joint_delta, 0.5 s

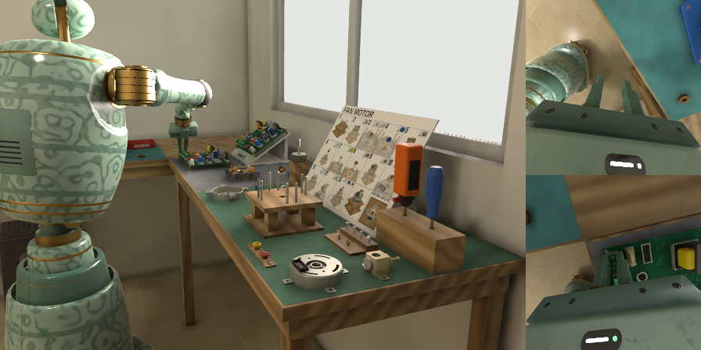R joints 96 9 -98 56 -112 71 -12, 671 -30 43, 24 21 -95, 65 -76 -1, 13. L joints 91 60 -83 123 120 -111 -1, 434 254 95, 0 0 -100, 99 -17 0, 32. Torso joints 237. Base. Camera -940 -1010 389, 91 35 -24, 36 -93 -1

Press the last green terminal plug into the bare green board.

R504503500505501505500515 L499500500499499501499500 B500500500
